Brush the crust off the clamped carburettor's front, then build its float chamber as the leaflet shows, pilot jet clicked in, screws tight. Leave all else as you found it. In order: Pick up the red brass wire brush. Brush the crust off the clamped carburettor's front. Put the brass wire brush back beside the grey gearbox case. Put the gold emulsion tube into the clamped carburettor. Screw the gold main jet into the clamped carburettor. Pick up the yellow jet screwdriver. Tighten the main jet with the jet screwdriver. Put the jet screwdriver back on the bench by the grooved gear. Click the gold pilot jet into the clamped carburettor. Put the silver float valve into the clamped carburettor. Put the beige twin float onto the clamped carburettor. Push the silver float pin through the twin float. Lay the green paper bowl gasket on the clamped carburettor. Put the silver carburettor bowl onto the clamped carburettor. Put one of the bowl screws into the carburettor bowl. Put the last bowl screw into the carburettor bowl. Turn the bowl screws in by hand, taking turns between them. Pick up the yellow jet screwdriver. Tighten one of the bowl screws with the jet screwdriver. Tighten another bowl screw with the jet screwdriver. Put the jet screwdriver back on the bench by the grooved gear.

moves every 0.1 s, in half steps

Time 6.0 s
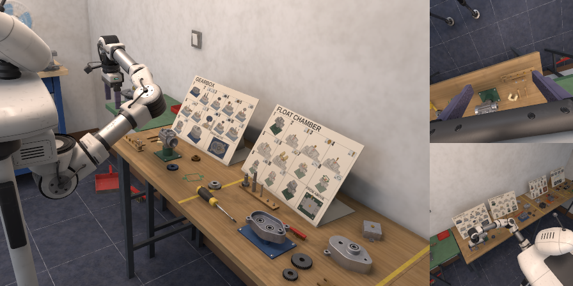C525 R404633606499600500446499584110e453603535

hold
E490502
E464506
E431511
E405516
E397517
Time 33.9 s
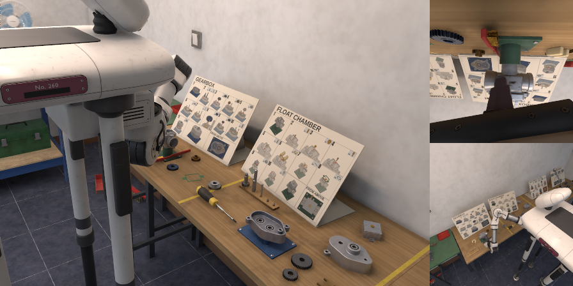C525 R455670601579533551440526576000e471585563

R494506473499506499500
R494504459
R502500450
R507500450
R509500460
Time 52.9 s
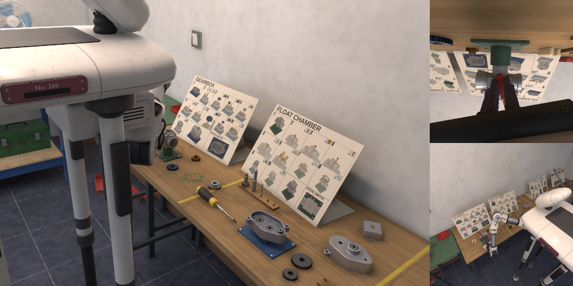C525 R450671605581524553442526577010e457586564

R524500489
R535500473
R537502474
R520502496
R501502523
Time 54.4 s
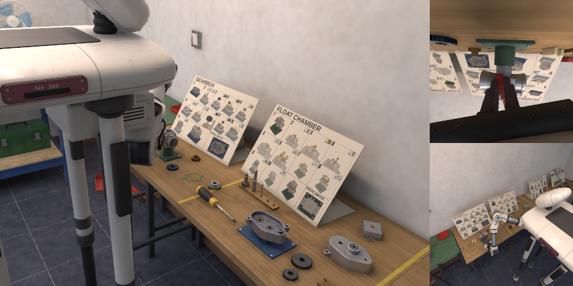C525 R451671603581524553442526577010e458585564

R505500515
R524500489
R535500473
R537502474
R518502498
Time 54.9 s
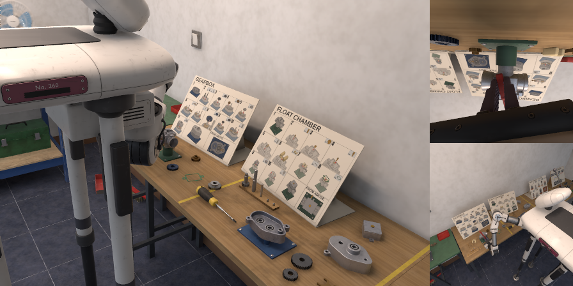C525 R453671601580524555440526576010e460584564

R500502521
R486502539
R486502539
R505500515
R524500489
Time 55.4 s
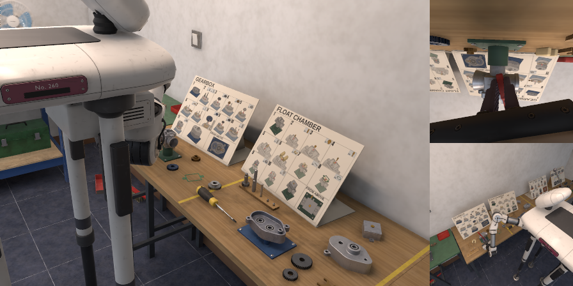C525 R450671605581524553442526577010e458586564

R538500473
R537500474
R518502498
R500502521
R486502539
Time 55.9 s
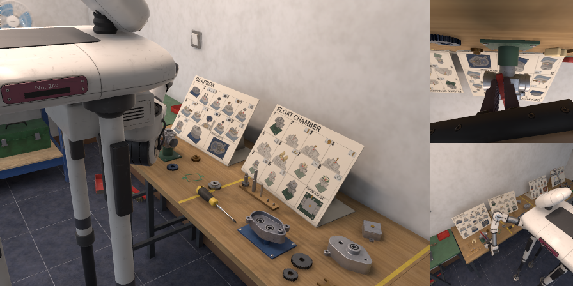C525 R453671602581524554442526577010e459585564

R486502539
R504500517
R525500490
R538500473
R538500473
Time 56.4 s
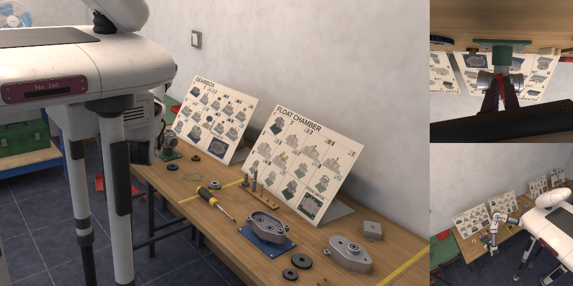C525 R452671603580524555440526576010e459585564

R518502498
R498502523
R486502539
R488502537
R505500515
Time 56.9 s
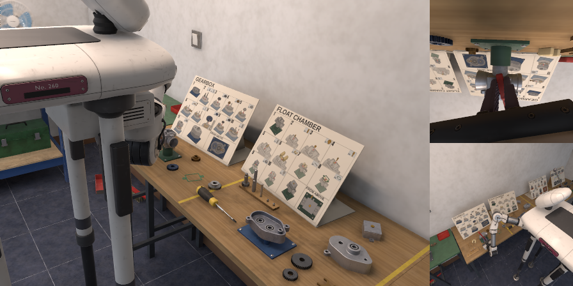C525 R450671605581524553442526577010e458586564

R524500492
R535500473
R537500474
R520502496
R500502521
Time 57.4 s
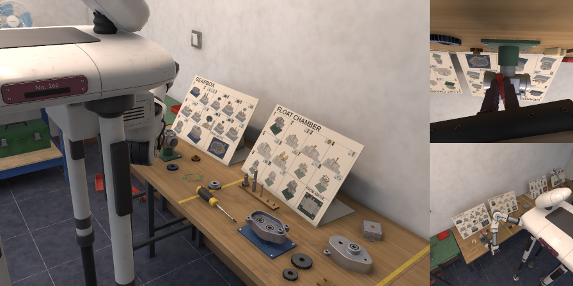C525 R453671601580524554441526576010e460585564

R486502539
R486502539
R505500515
R524500489
R535500473
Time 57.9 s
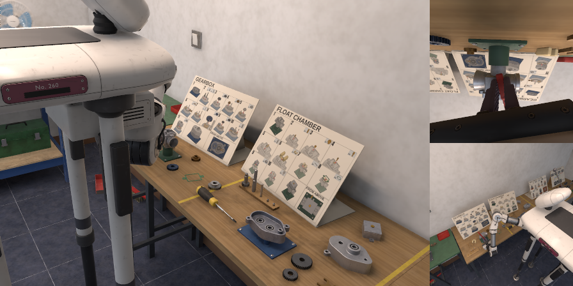C525 R451671604580524554441526576010e458585564

R538500470
R530502482
hold
hold
hold
R502500489
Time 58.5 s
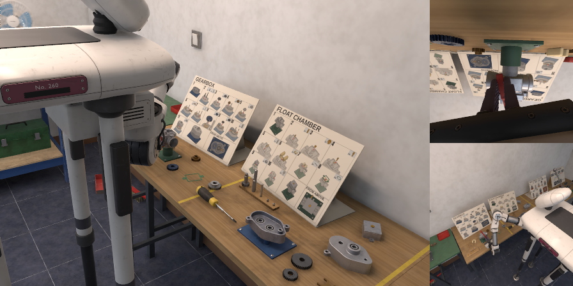C525 R454671600580524554441526576010e461584564

R503500476501504499500
R504500463
R508500456
R509500457
R510500466
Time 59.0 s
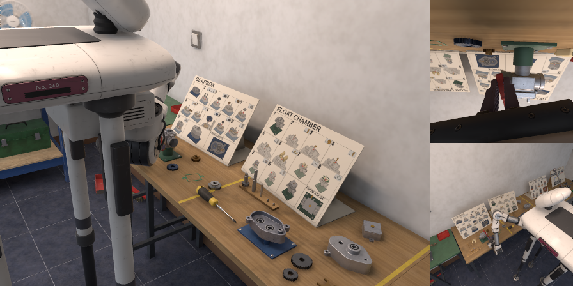C525 R456671591581523553442526577010e461584564

R505500480
hold
hold
hold
hold
R501476493
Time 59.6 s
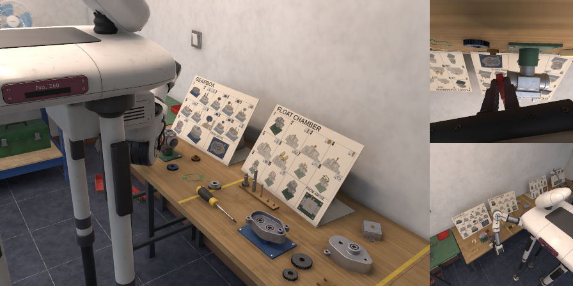C525 R456671589582523553442526577010e462585564

R505452486503502503500
R529442486518510519500
R559448491533518535500e600454461
R586452497542524546500e632452444
R599452498544526550500e644452425
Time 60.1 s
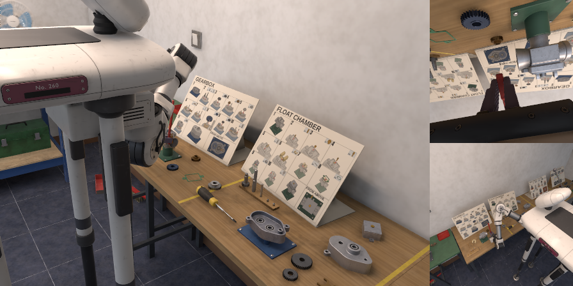C525 R464660586581529550446505584010e479573555

R605454495546526550500e650462406
R607458492548528551500e656482390
R607466486549534550500e657514383
R604472484548540549500e653548382
R600478480546544547500e633556377
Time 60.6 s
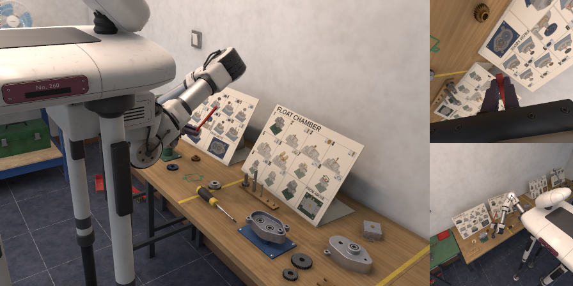C525 R492649584577547544485447584010e517572528

R599482477546544547500e603542372
R596486474545544546500e580528367
R593488469545544546500e567534364
R590492466543548545500
R586494462540552542500
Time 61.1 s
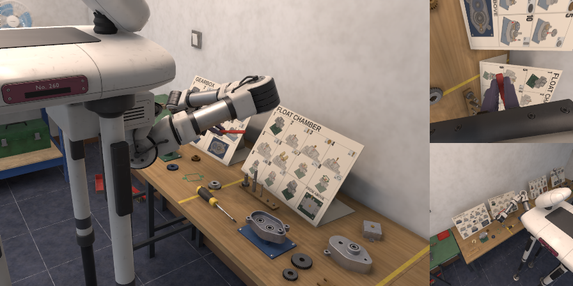C525 R516645577570562536540425552010e537582495

R581498458537556539500
R580500454537558539500e520538397
R577502448537558539500e511536399
R574504445536558538500
R571508443534560534500
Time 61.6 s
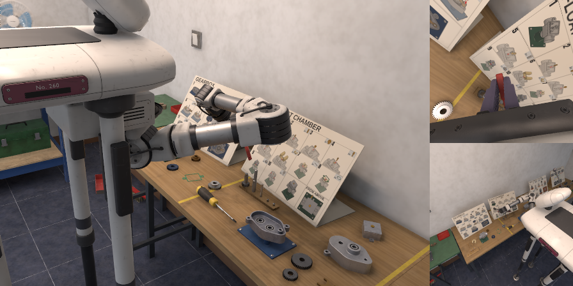C525 R534645566562574526576435503010e542593470

R569510439531564531500
R563512433528568528500
R560514431527568530500
R556518426525568528500
R556520424527570527500
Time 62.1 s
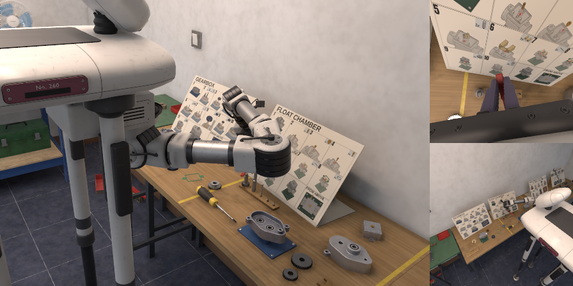C525 R552648548550585514572467439010e540605451

R553522418522572523500
R550526413519574520500
R545528409516574518500
R541532407515574516500e473526440
R539534406515576516500e470506443
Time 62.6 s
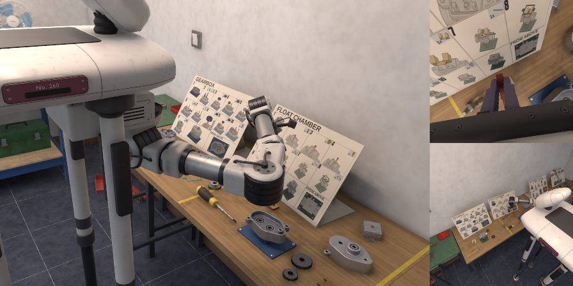C525 R564655526539592501523491403010e534615436

R537536406515576516500e468504444
R535544399512576514500e466520448
R533554392508576510500
R529562388505576507500
R526564388504576504500
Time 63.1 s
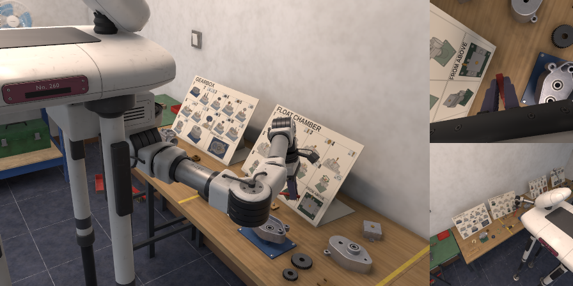C525 R573667500525596489458500409010e525620423

R521564400502570504500
R516562417502560504500
R510560447500536503500
R506560473501516501500
R502540491
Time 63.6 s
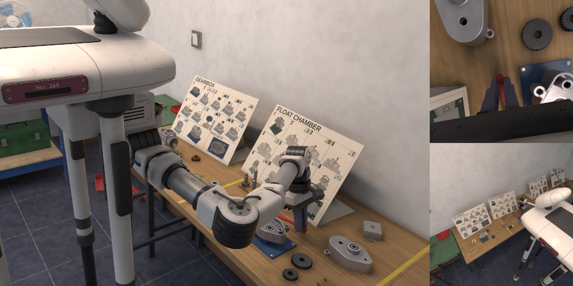C525 R577683482516597482425500434010e519629417

hold
hold
hold
R500500500
hold
R500504500
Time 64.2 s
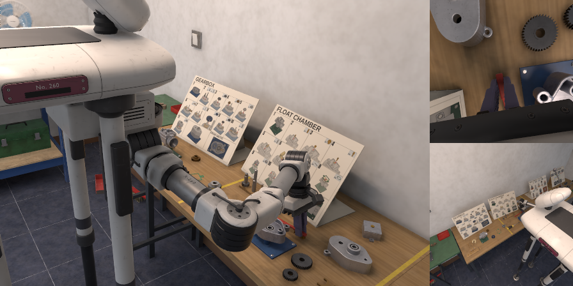C525 R577685482516597482424500434010e518630416

R500508500
R500512500
R500512500
hold
R500500500
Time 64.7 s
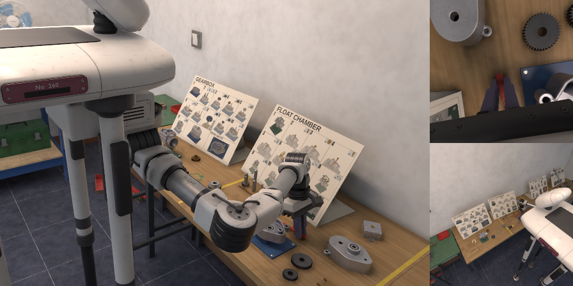C525 R577687482516597482424500435010e518631416

hold
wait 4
R499500501500500500511
hold
hold
hold
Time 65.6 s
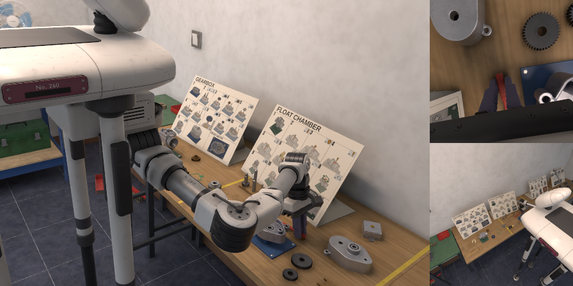C525 R577687482516597482424500434014e518631417

hold
hold
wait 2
R500472500
R496442504500496500500
R480418519497484503500e513428501
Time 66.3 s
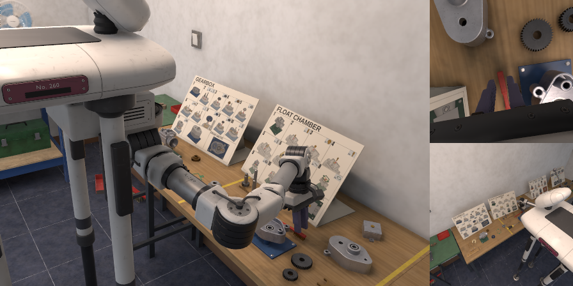C525 R576680483516597482426500433021e518628416

R458414540496468507500e517410508
R439412558493452510500
R428418570494444513500e521412524
R422422575494440513500e519392533
R420424576494438513500e518398540
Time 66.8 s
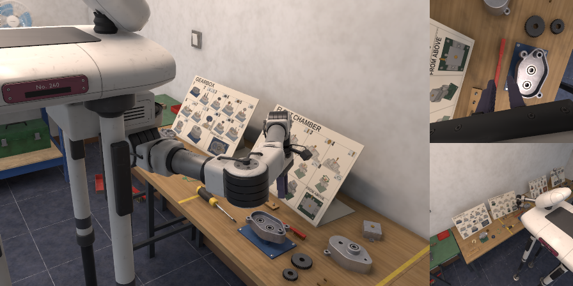C525 R560659498515597484462491408021e523605421

R417430579494436513500
R415440582494432516500e525442555
R411448586494430516500e524434565
R409456588494428513500e529450572
R408460589494428513500
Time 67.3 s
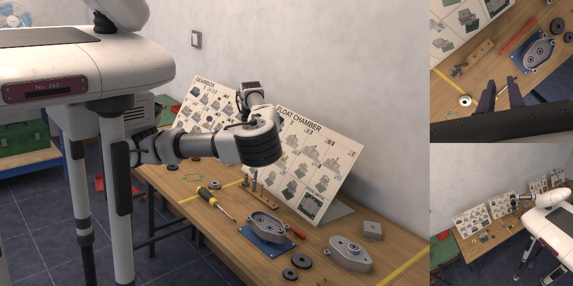C525 R537645519514598486521483404021e529588435

R407464591495426514500
R407468591495426514500
R407472591494426513500
R407478591494426513500
R405482592496426513500
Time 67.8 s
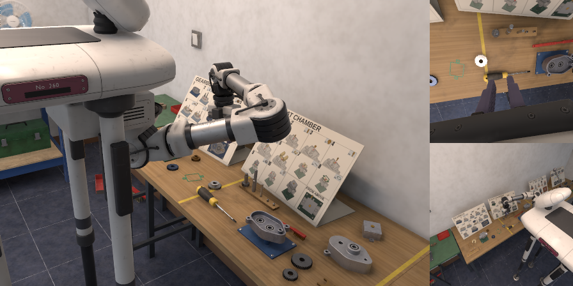C525 R514637542511599488577484438021e538585461

R404486591496426513500e518510629
R404488591495424512500
R403494593496424510500
R404498594498424511500
R405502592498426511500
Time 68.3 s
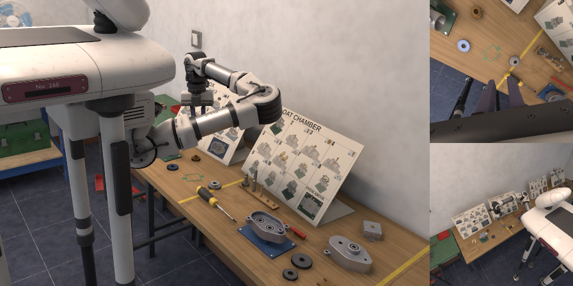C525 R489635566508599491600492499021e539586495

R405506592498426509500
R404510591498424509500
R404512591499424510500e446502613
R405516592499426510500e438496604
R407520591500426508500e434510602
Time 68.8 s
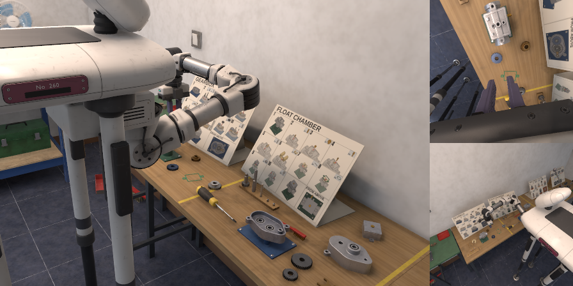C525 R465638588506600493580500561021e527588526

R407526591502426507500
R407532591502426507500
R408536592502426507500
R410536591500426506500
R411542589500426506500
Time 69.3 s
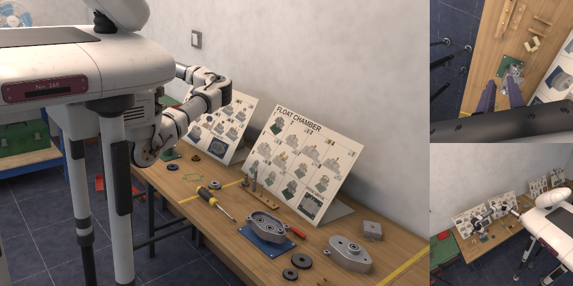C525 R442646611504600495526504596021e507596550

R411550586503428506500
R415562585503432506500
R419568583504434504500
R422574580503436503500
R424576577503438503500
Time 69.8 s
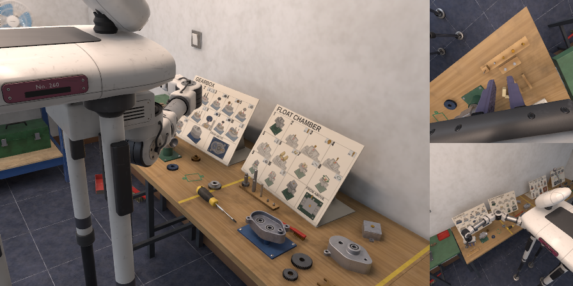C525 R422660629502600498473503596021e482606564

R430576571503438503500
R439574564504442504500
R460568544503464503500
R480556528501486501500
R496534513
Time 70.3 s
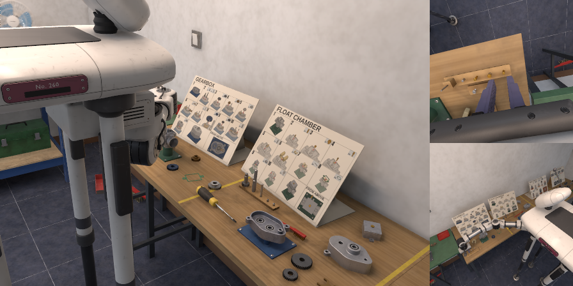C525 R408677642500600499439501579021e460615569

hold
hold
hold
hold
hold
R499514501
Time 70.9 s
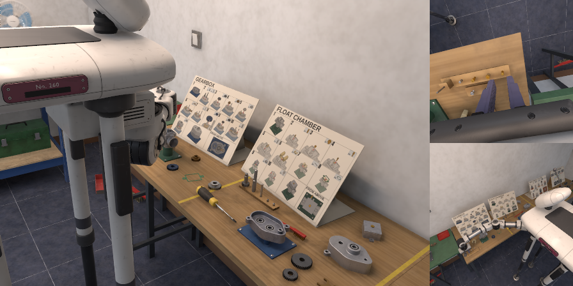C525 R408679643500600500439500579021e460616569

R494528503501500501491
R494536503
R496532502
R499520501
R500508500
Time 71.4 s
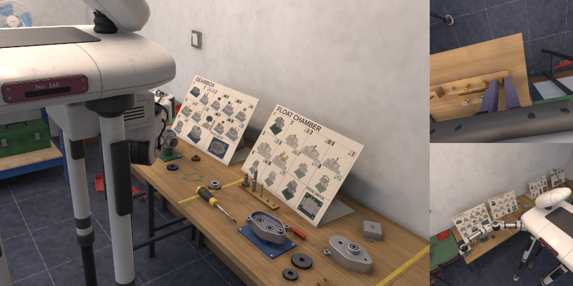C525 R408686644500600500439500579012e459620569

hold
hold
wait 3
R500500500500500500497
hold
hold
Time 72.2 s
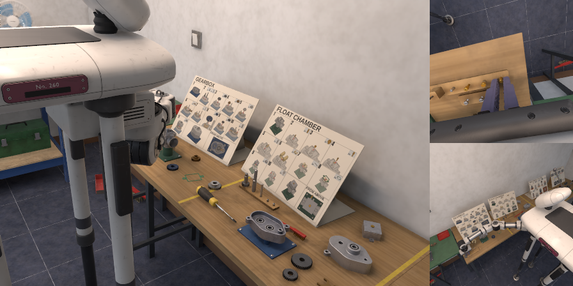C525 R408686643500600500439500579009e459620569

R500500500500500500497
hold
R500500500500500500497
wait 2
R500500500500500500506
hold
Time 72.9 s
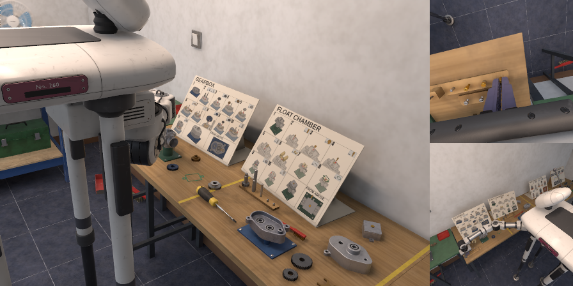C525 R408686643500600500439500579004e459620569

hold
hold
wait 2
R501472499
R510440492
R533412479
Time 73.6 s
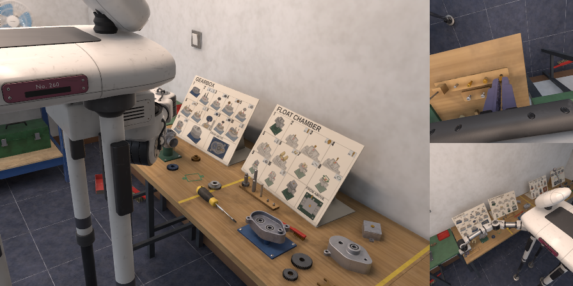C525 R408681643500600500439499579005e461617569

R560406460
R580408448
R588414442
R593422439
R597430434e607468454
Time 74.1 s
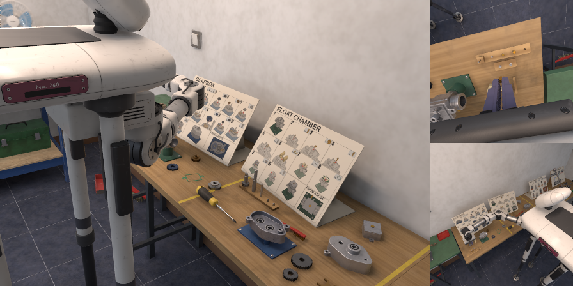C525 R427659631500600501439499579005e487605562

R603442431e606478445
R608454428499502499500
R610472427
R604488430
R577510448497500500500
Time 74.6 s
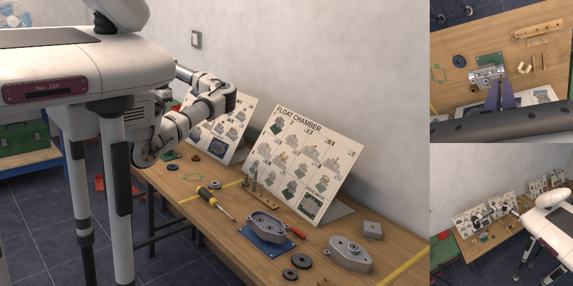C525 R453649613500600501439499580005e513601546

R547526469
R518526486
hold
hold
hold
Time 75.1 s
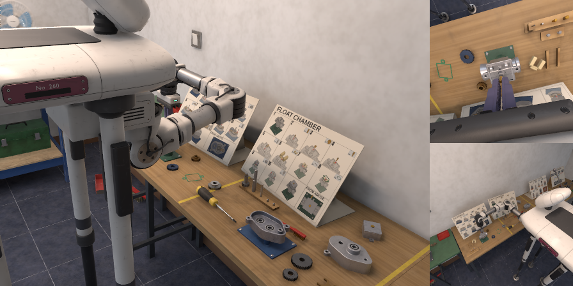C525 R459652609500600500439500580005e518603541

R501502501
R501506501
R501510501
R501510501
R500510500
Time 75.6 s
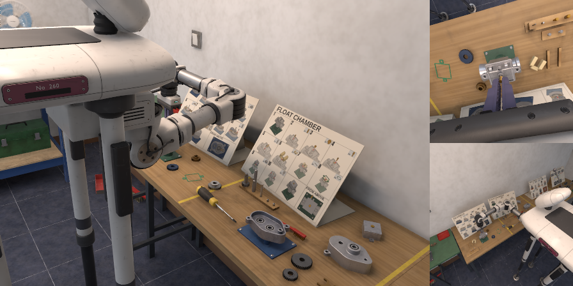C525 R459654609500600500439500580005e519604541

R500510500
R500512500
R500512500
R500498500
hold
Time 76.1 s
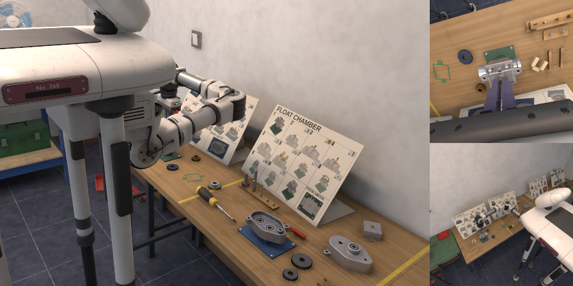C525 R459656609500600500439500580005e519605541

hold
hold
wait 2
R500502500
R500504500
hold
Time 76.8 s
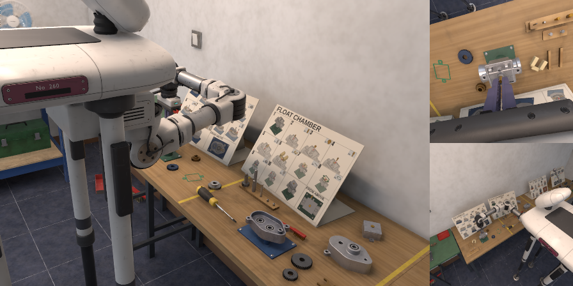C525 R459656609500600500439500580005e519604541

R499500501
hold
R497500500
R499500499
R500500497
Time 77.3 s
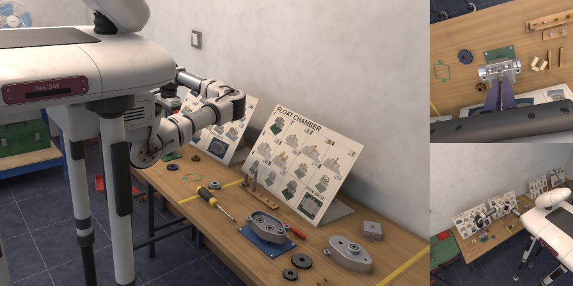C525 R459656609500600500439500580005e519604541

hold
R501500499
R501500501
hold
R500500503
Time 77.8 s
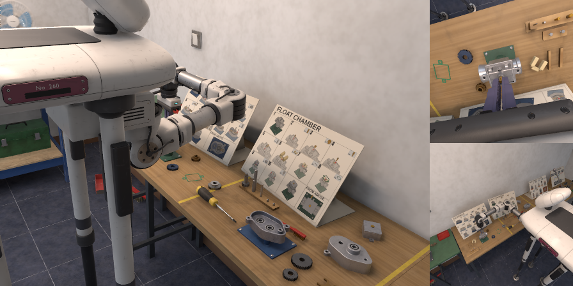C525 R459656609500600500439500580005e519604541

hold
R499500501
R500500500
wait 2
R500502500
R500508500
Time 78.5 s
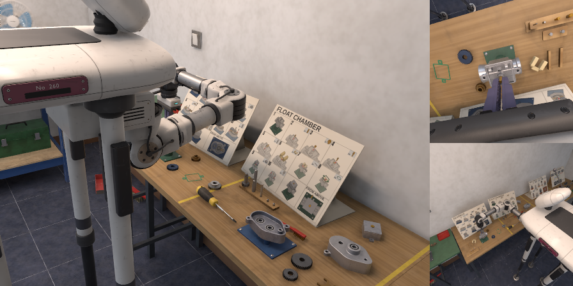C525 R459656609500600500439500580005e519604541

R500512500
R500512500
R500508500
hold
R500502500
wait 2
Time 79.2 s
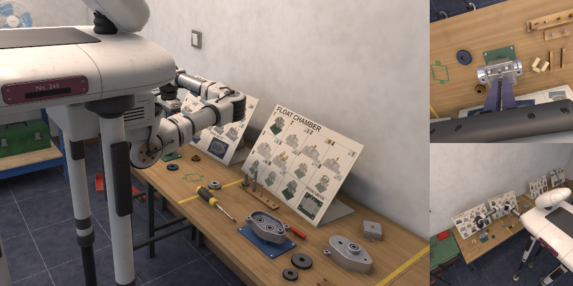C525 R459658609500600500439500580005e519605541

R500500500500500500511
hold
hold
hold
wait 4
R494478503500500500504
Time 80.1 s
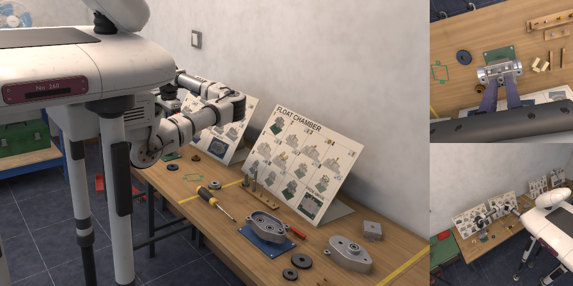C525 R459658609500600500439500580016e519605541

R483458509
R452460526
R419484545
R399510557
R398528559
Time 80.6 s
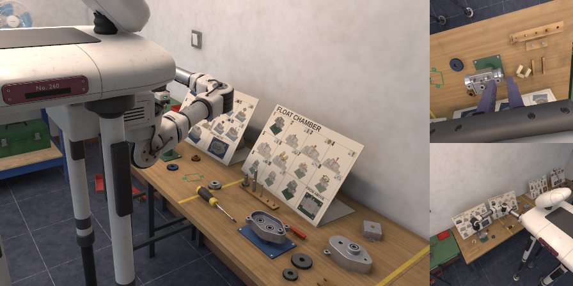C525 R448652616500600500439500580020e507602551

R402542557
R404552556
R408562554
R412570550
R421578545
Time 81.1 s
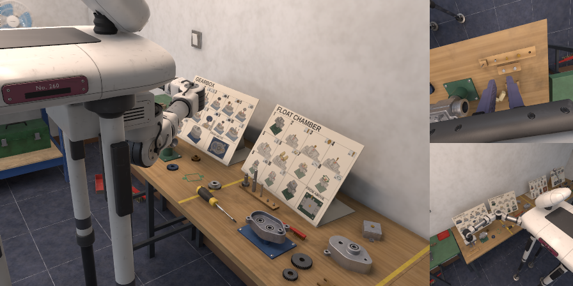C525 R421666631500600499440501580020e483609564

R433580539
R456570528
R479556514
R496532504
R500514500
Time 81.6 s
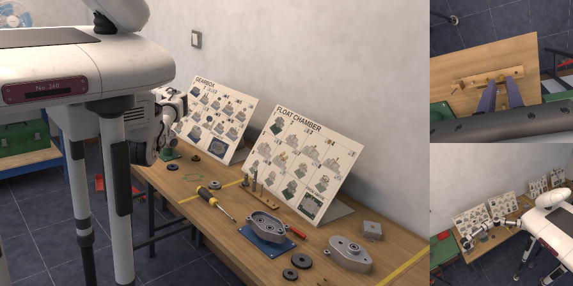C525 R412681636500600500440500580020e470617568

hold
hold
R500508500
R501518501500500500496
R501522501
